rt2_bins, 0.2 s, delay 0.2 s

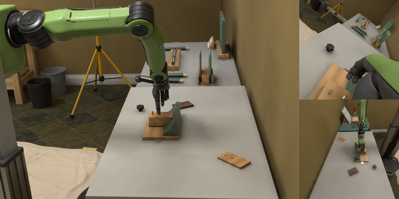R 420 -470 93, 0 0 -100, 98 18 0, 66, tips 15 6 124, 24 87 125, 6 87 125, -10 41 66. Base. Camera -1128 -934 771, 88 29 -37, 29 -96 -5

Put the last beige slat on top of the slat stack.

0 128 128 128 128 128 128 79 128 128 128 128 128 128 128 128 128 128 128 128 128 128 128
